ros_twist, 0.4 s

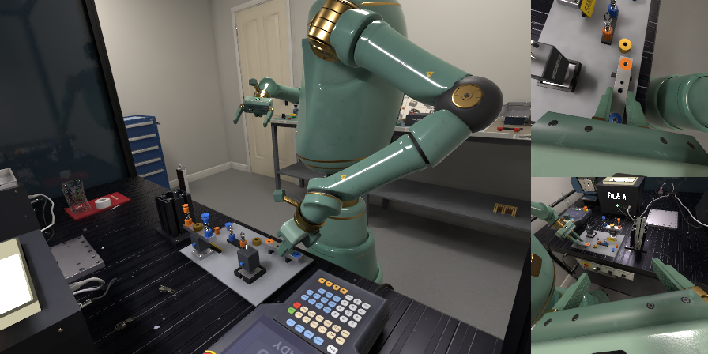R 321 -109 295, 23 82 -53, 97 -19 13, 110. L 173 335 35, 45 -34 -82, -61 -79 -1, 23. Base. Camera 109 954 450, 15 -93 -33, -99 -13 -8

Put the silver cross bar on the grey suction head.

right_twist: {linear: {x: 0.000, y: 0.000, z: 0.000}, angular: {x: 0.00, y: 0.00, z: 0.00}}
right_gripper: {position: 0.110}
left_twist: {linear: {x: 0.013, y: 0.013, z: 0.058}, angular: {x: 0.00, y: 0.00, z: 0.00}}
left_gripper: {position: 0.000}
cmd_vel: {linear: {x: 0.000, y: 0.000}, angular: {z: 0.000}}
